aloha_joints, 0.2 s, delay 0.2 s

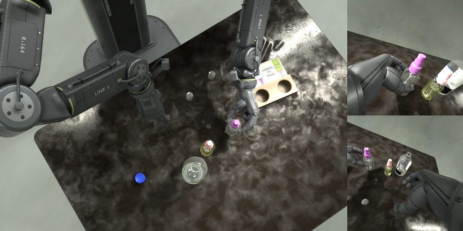R joints 95 39 -128 133 36 -66 136, 391 -98 189, -11 30 -95, 93 -30 -21, 54, tips 12 6 104, 20 73 105, 5 73 106, -8 34 55, -18 33 50. L joints 21 34 -57 87 -12 -16 126, 533 71 81, 26 -81 -53, -95 -32 3, 31, tips 11 -16 104, 19 -60 106, 5 -60 105, -9 -36 47, -18 -35 43. Torso joints 806. Base. Camera 662 -230 1287, -20 13 -97, 54 84 0
[0.369, 0.598, -0.992, 1.520, -0.207, -0.279, 2.191, 0.39, 0.011, -0.016, 0.104, 0.019, -0.060, 0.106, 0.005, -0.060, 0.105, -0.009, -0.036, 0.047, -0.018, -0.035, 0.043, 1.657, 0.686, -2.239, 2.321, 0.625, -1.155, 2.371, 0.67, 0.012, 0.006, 0.104, 0.020, 0.073, 0.105, 0.005, 0.073, 0.106, -0.008, 0.034, 0.055, -0.018, 0.033, 0.050, 0.806, 0.000, 0.000, 0.000]

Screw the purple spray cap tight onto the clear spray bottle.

[0.497, 0.612, -1.079, 1.286, -0.091, -0.002, 2.220, 0.20, 0.016, -0.048, 0.094, 0.018, -0.043, 0.101, 0.005, -0.045, 0.099, -0.009, -0.036, 0.047, -0.018, -0.035, 0.043, 1.566, 0.624, -2.260, 2.362, 0.387, -1.151, 2.218, 0.68, 0.011, 0.006, 0.104, 0.020, 0.074, 0.105, 0.005, 0.073, 0.106, -0.008, 0.034, 0.054, -0.017, 0.033, 0.050, 0.807, 0.000, 0.000, 0.000]
